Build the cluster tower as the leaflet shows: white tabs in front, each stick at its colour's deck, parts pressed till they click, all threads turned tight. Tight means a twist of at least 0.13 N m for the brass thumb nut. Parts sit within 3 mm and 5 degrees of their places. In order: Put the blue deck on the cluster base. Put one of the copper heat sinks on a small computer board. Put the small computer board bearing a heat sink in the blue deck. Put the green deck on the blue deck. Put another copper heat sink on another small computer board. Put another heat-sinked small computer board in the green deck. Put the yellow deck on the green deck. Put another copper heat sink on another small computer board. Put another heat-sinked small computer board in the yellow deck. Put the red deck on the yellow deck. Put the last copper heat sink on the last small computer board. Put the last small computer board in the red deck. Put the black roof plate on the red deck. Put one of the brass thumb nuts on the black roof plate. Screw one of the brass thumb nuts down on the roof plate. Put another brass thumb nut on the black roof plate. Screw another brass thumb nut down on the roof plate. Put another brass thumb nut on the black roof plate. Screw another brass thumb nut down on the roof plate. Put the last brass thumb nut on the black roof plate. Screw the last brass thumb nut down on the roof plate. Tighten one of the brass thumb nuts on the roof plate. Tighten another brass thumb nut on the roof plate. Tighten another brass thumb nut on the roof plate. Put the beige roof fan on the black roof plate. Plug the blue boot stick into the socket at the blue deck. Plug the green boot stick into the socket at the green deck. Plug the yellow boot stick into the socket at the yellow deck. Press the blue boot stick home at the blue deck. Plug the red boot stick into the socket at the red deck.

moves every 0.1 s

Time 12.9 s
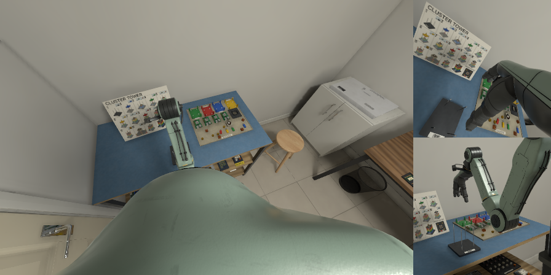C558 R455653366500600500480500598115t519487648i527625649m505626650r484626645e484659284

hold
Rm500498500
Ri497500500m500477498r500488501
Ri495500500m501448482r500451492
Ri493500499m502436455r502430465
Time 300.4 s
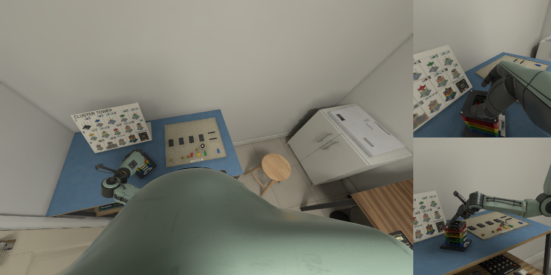C558 R389694337455573551571494570038t520516649i520593650m508553589r487548580e476665253

R498485501489501489500i500490500
R497485501489501489500t500502500i500499500
R498485502489501489500t500509499i500496499m500500499r500500499
R498486502489501489500t500503500i500497500m500500501r500500501
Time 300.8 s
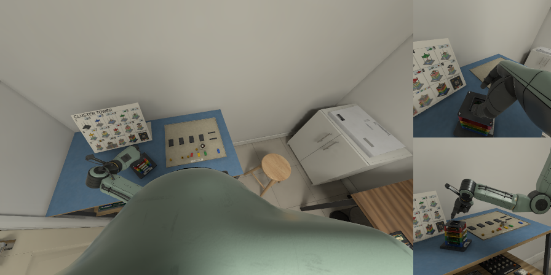C558 R389688337469587538571494570030t519520649i520586650m508553589r487548579e466662258

R498490501492501492500t500504500i500496500m500500501
R499495501t500504500i500497500r500500501
R500498500499500499500t500505500i500498500
Rt500505500
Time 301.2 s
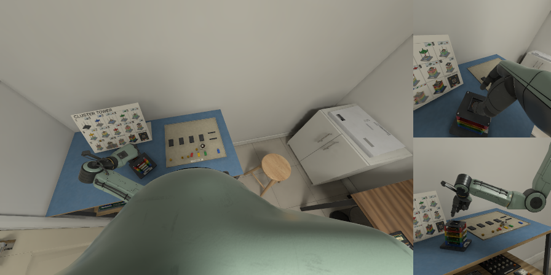C558 R389686337474591533571494570025t519524649i520583650m508552590r487548580e461660260

Rt500505500
Rt500501500i500499500
Rt501506499i501493499m500500498r500500498
Rt500501500i500499500m500500499r500500499
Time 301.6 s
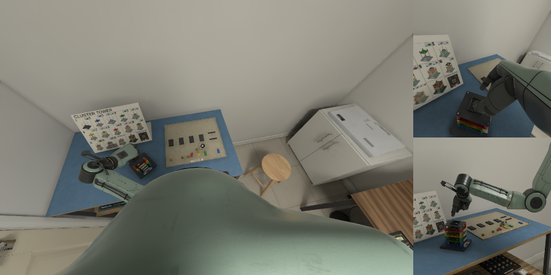C558 R389686337474591533571494570018t520529648i521580650m508553589r487548579e461660260

Rt500503500i500498500
R501500500t499500500i499503500m500500501r500500501
hold
hold
R505500502501492499500t500501500i500499500
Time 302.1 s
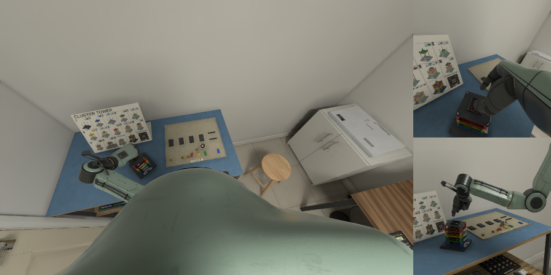C558 R389686337474591533571494570018t519530648i520582650m508553590r487548580e461660260

R511500504501485497500t500504500i500497500
R516500504501482497500
R516499504501482498500t500501500i500499500
R515500504501482498500t501505499i501495499m500500498r500500498
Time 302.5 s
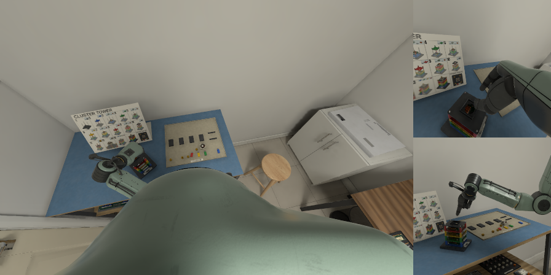C558 R394686338470591527551491586014t519533648i520580650m508552590r487548580e472664257

R513500505501482497500t500501500i500499500m499500500r500500499
R513501505501482497500t500503500i500497500
R514501504501482497500t499498501i499502501m500500501r500500501
R516502504501482497500t500501500i500499500
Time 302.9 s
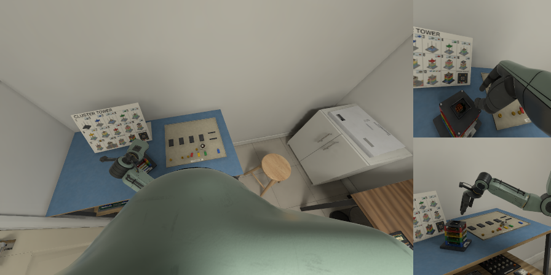C558 R400687340468593519524488596011t520535648i521578650m508552589r487548579e483666254

R516503505501482497500t500499500i500501500
R515504505501482497500t500499500
R515505505501482496500
R516507505501482496500
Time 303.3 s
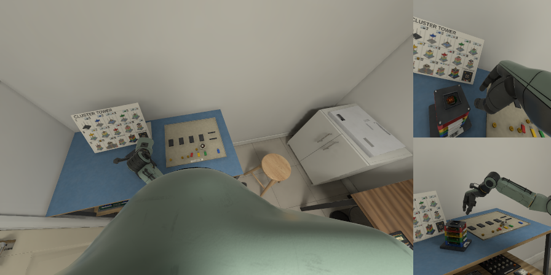C558 R406688342469594512499487599012t519535648i521578650m508552589r487548580e490667251

R516509505501482496500
R516510505501482496500
R517512505501482495500
R518515505501483494500
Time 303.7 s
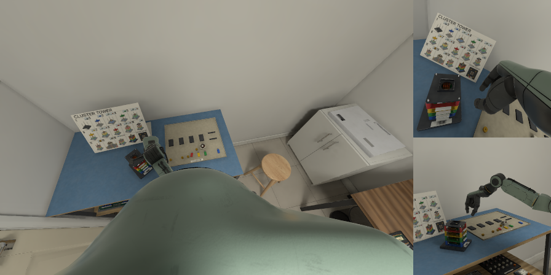C558 R414693344473596504468487594012t519534648i521579650m508552589r487548580e494668249

R518517506501483494500
R518520506501482494500
R519523506501482494500
R521527505501483493500
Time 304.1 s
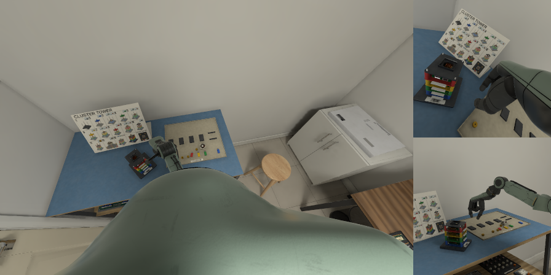C558 R423702346482598500443490581012t519534648i521579650m508552589r487548580e494668251

R521531506502484492500
R522534506502484491500
R522534506502484491500
R519531505502486492500
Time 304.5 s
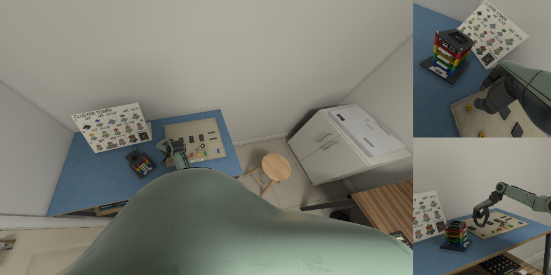C558 R433716349494600499423496564012t519534648i521579650m508552589r487548580e494667254

R516525504501488494500
R509514502501493497500
R503504501
R500500499500500499500
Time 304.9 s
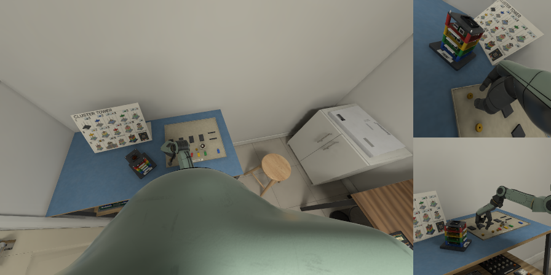C558 R437724349499600500416499555012t519534648i521579650m508552589r487548580e494667256

hold
hold
hold
hold
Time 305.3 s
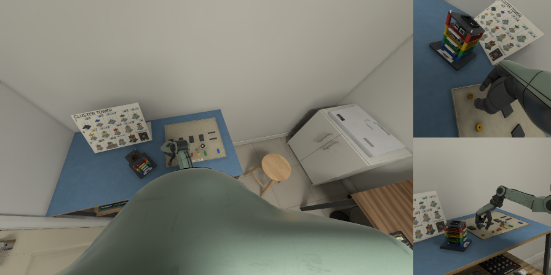C558 R437723349500600500416500555012t519534648i521579650m508552589r487548580e494667256

R497507496
R495514492
R495516493
R497514496
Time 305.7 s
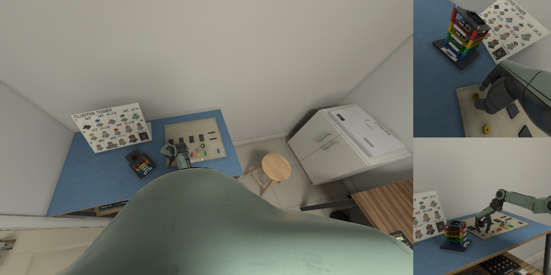C558 R435729347500600500417500555012t519534648i521579650m508552589r487548580e494667255

R499512498
R500510499
R500506500
hold
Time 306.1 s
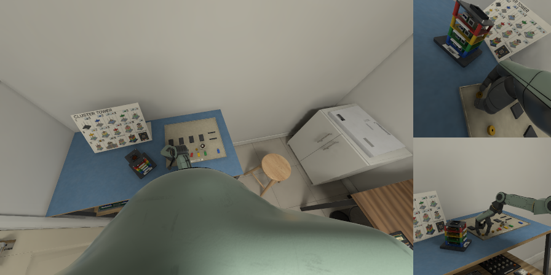C558 R435733347500600500417500555012t519534648i521579650m508552589r487548580e494667254

hold
Rt500501500i500499500
Rt500505500i500496500
hold
Rt500504500i500496500
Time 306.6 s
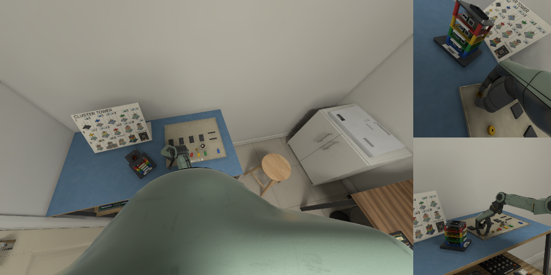C558 R435732347500600500417500555006t519538649i521575650m508552589r487548580e494667254

Rt500504500i500496500
Rt500504500i500496500
Rt500500499i500499500
Rt501504498i501495498m500500499r500500499
Rt501509497i502491497m500500496r500500496
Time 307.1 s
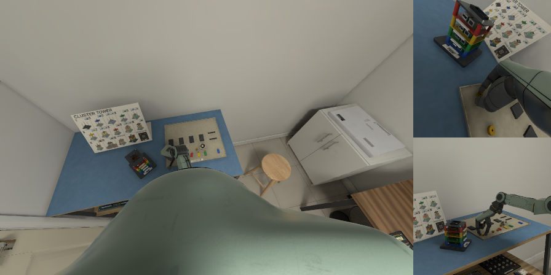C558 R435732347500600500417500555004t519539648i521573650m508552589r487548579e494667254

Rt501512497i502489497
Ri501490497m500500496r500500496
Ri501489497m500500496r500500497
Rm500500496r500500497
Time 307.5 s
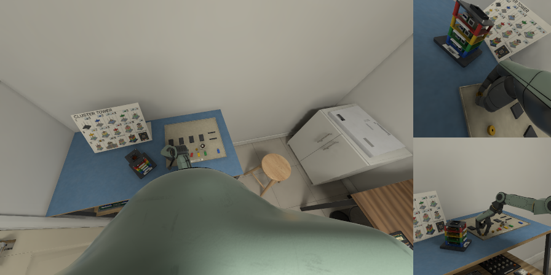C558 R435733347500600500417500555003t519541648i521572650m508553585r487548575e494667254

Rm500500496r500501497
hold
R500498500t502511497m500500496r500501497
R499487500
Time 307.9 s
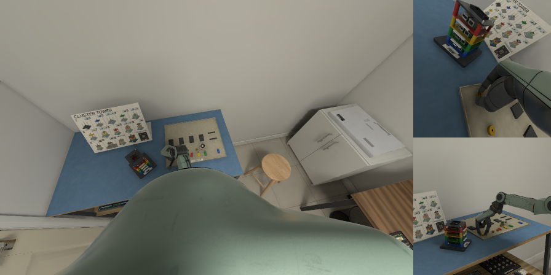C558 R435732347500600500417500555003t519541648i521572650m508553579r487550571e494667254

R498475500500501500500m500500497r500501497
R491465501500502500500m500501498
R482461502500503500500
R475458503500505500500r500501499
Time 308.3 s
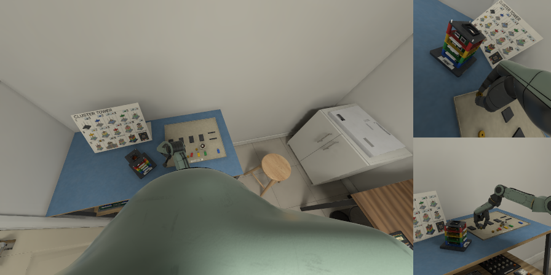C558 R431718347500600501418500558003t520541648i521572650m508554576r487550568e493667255

R471457504499505500500
R468458504
R467460504500498500500
R467465503500492500500
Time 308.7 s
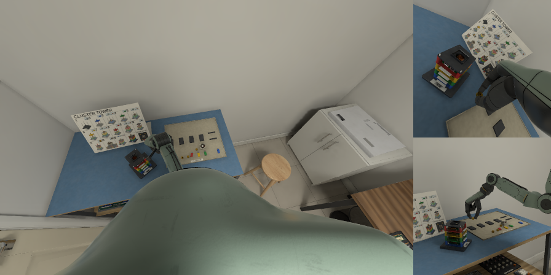C558 R418700349500600500420500560003t520541648i521572650m508554576r486551567e487666263

R468471503500488501500
R471480504499484501500
R476487503499482500500
R480492503500482500500
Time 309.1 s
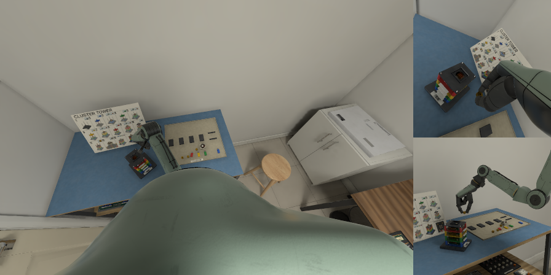C558 R405690350500600500409500541003t520541648i521572650m508554576r486551567e478662274

R483496502500482501500
R485498501500482501500
R487500501500482500500
R487502502500482500500
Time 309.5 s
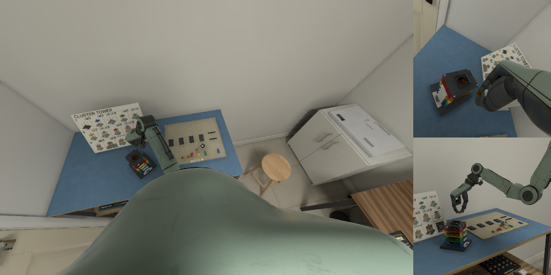C558 R398689351500600501401500514003t520541648i521572650m508554576r486551567e473657282

R487502502499482500500
R488502502499483501500
R488502501500483501500
R488502501500482500500
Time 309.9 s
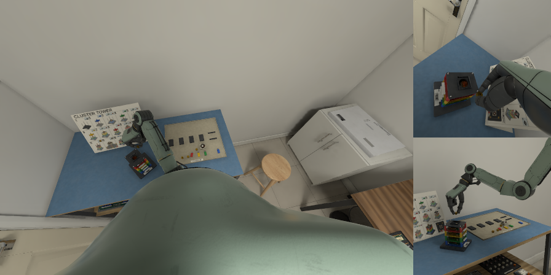C558 R392691351500600500401500487003t520541648i521572650m508554576r486551567e468652290

R487501501500482500500
R487502501500482500500
R488503502500483500500
R490507502500485500500
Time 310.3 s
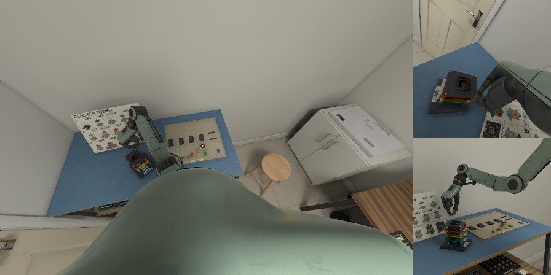C558 R387692352500600500408500460003t520541648i521572650m508554576r486551567e461644298

R493511501500489500500
R496508500500494501500
hold
hold
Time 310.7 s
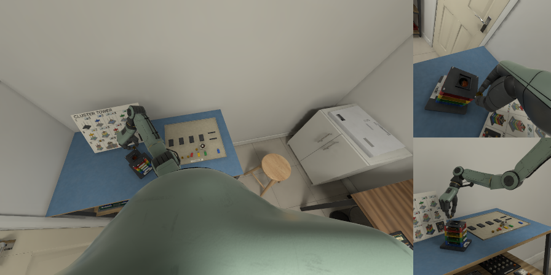C558 R385695352500600500413500450003t520541648i521572650m508554576r486551567e458641301

hold
hold
hold
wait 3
R501504500
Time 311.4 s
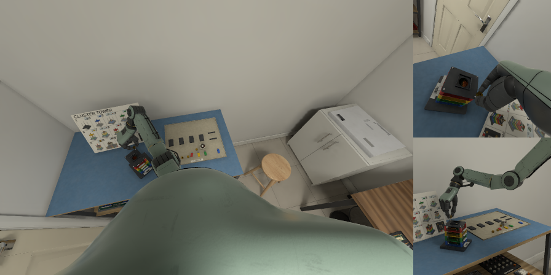C558 R385695352499600500413499450003t520541648i521572650m508554576r486551567e458641301

R501508500
R501508499
R500506499
R500504500
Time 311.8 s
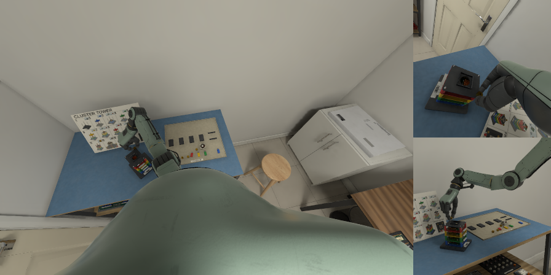C558 R385698352499600500413499450003t520541648i521572650m508554576r486551567e458641301

hold
hold
R500498500
R500493499
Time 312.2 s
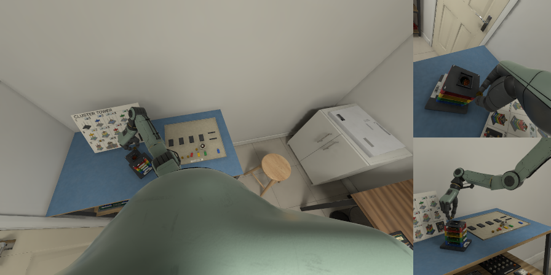C558 R385697352499600500413499450003t520541648i521572650m508554576r486551567e458641301

R500493499
hold
hold
hold
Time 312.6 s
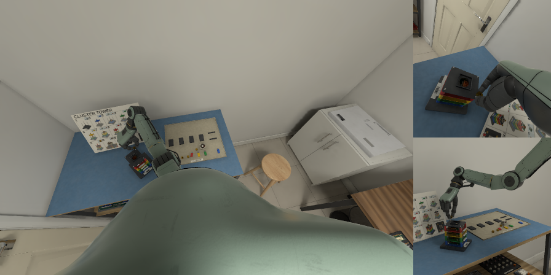C558 R385695352499600500413499450003t520541648i521572650m508554576r486551567e458641301

R500500501
hold
hold
hold
hold
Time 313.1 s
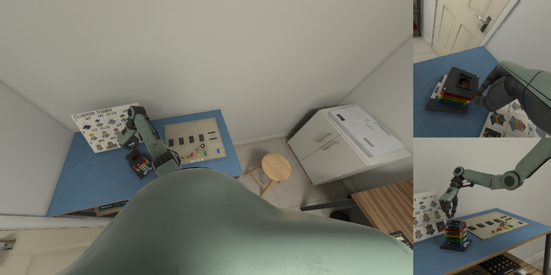C558 R385695352499600500413499450003t520541648i521572650m508554576r486551567e458641301

R500503500499500500500
R499506500498500500500
R500506501
R500505500
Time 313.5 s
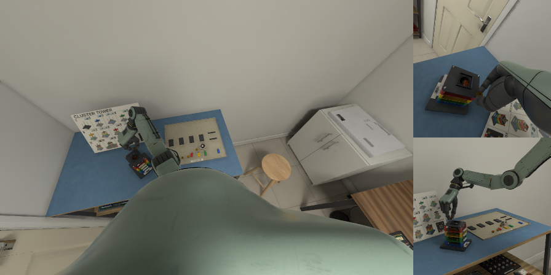C558 R385697352499600498413499450003t520541648i521572650m508554576r486551567e458640302

hold
R501502499
hold
hold
R501500500500515500500t502511497i502487496
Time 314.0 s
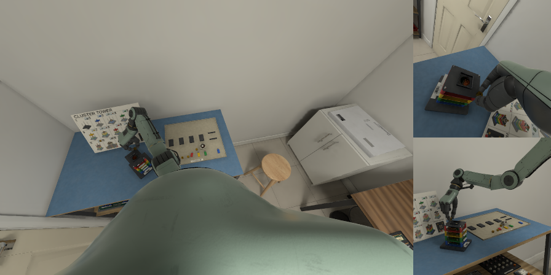C558 R385698352499600498413499450003t520541648i521572650m508554576r486551567e458640302

R501500500500530500500
R501500500500535500500
R500500500500535499500
R500500500500535499500
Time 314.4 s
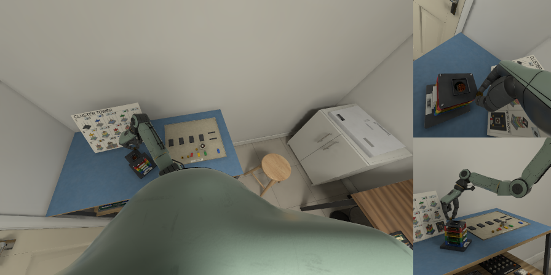C558 R384698352500600498400499496003t520541648i521572650m508554576r486551567e465651290

R500500500500536500500
R500500500500535500500
R500500500501533499500
R500500500501532499500
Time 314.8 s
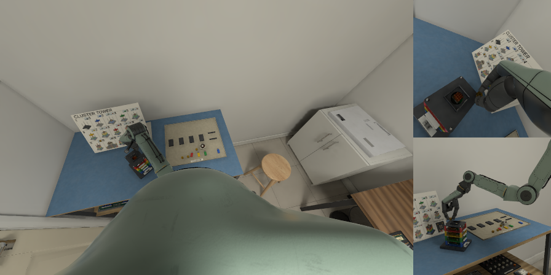C558 R385698352499600498412501547003t520540648i521572650m508554576r486551567e468657279

R500500500500532499500
R500500500500532499500
R500500500501532499500
R499500500501532499500
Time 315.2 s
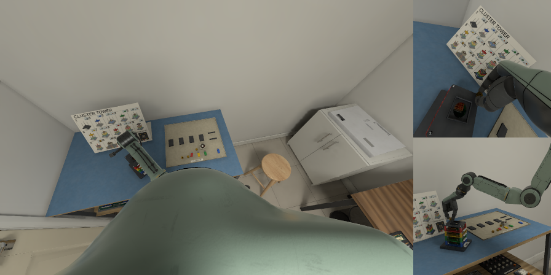C558 R385698352499600497439501579003t520540648i521571650m508554576r486551567e467659273

R499500500500532499500
R499500500500533499500
R499500500500534499500t503513496
R499500500500536498500
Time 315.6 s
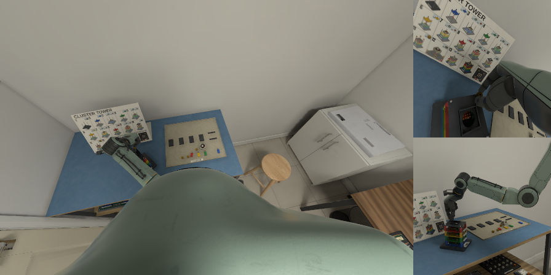C558 R385698352498600498491502600004t519540648i521571650m508554576r486551567e460657272

R499500501500537498500
R499500501499538499500
R499500501499538499500
R499500501499538498500t503512497i502490497
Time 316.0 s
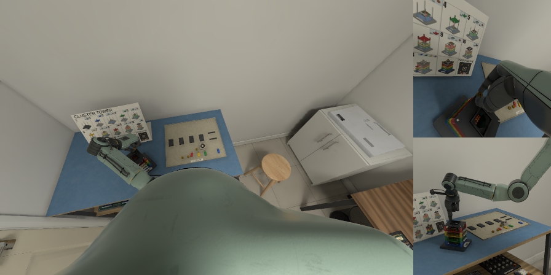C558 R385698352498600498547502588004t519540648i521571650m508554576r486551567e447649277

R499500500500528498500t502505499i501496499
R499500499501511498500t501500500i499500500
R500500499501491498500t501499500i500501500
R500500500500473499500
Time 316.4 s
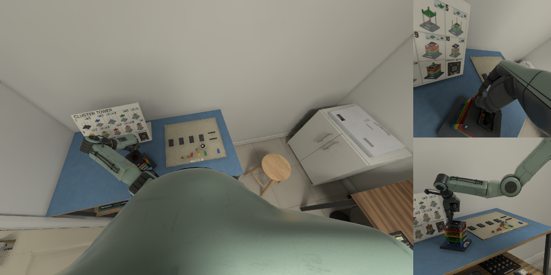C558 R385698352500600500562500578006t519538649i521572650m508554576r486551567e442644279

R500500500499464500500t500499500i500501500
R501500499500462500500t500498500i499501500
R501501500500462500500t500496500i499503500
R500501500500462501500t500497500i499503499
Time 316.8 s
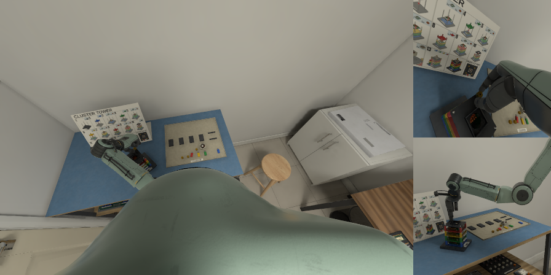C558 R385698352501600499511500599009t519536649i521574650m508554576r486551567e455654273

R500500500500464501500t500499500m500500501r500499501
R501500500500466501500i500501500
R501500500500467501500r500500501
R501500500500467501500
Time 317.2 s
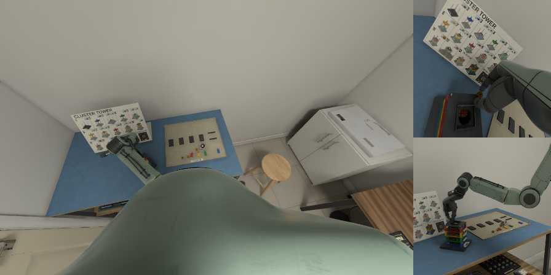C558 R385698352501600500460501592010t520536648i521577650m508554577r487551568e465659272

R500501500500467501500t499498500i500499500
R500500500500467501500m500498503r500499503
R500500500499468500500i499500500m500498505r500499506
R500500501499468500500i500501500m500497506r500498508
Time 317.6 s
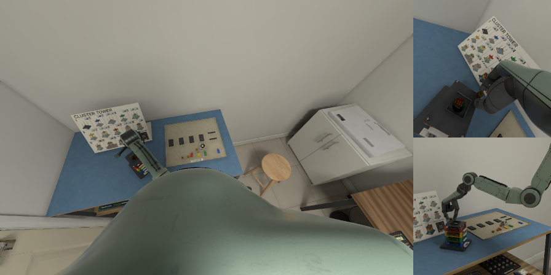C558 R385698351501600500421501562011t519534649i521577650m508552580r487550572e469659275

R500500501499467501500m500500508r500499506
R500500500499467501500t500501500r500499505
R500499500499466501500m500502504
R500499501499465500500m500501502
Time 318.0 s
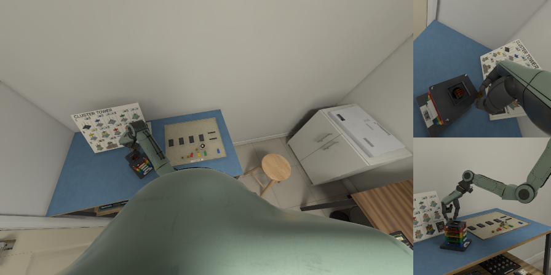C558 R385699351501600500401501516011t519535649i521578650m508552587r487548579e467655284

R500499501499464500500t500502500i500498500m499501502r500500501
R500500500499463500500t500505500i500496500
R500500501499462501500i500495500
R500498501499471501500t500504500i500495500m500500501
